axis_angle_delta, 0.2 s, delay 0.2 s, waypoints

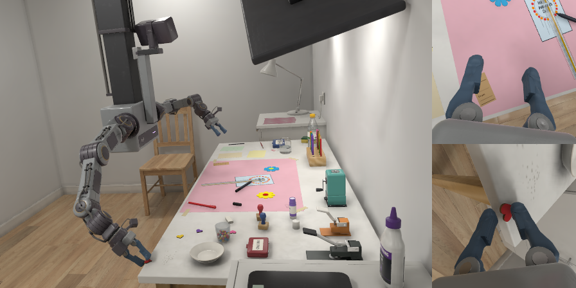R 264 -660 9, 71 0 -71, 71 0 71, 18. L 383 298 196, 64 -30 -71, -42 -91 0, 50. Base. Camera 711 -1605 612, -18 95 -24, 98 16 -9

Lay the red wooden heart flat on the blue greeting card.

right position: 0.5 0.0 0.0; rotation: 0.37 0.02 -0.93 0.1
left position: 0.0 0.0 0.0
base: 0.0 0.0 0.0
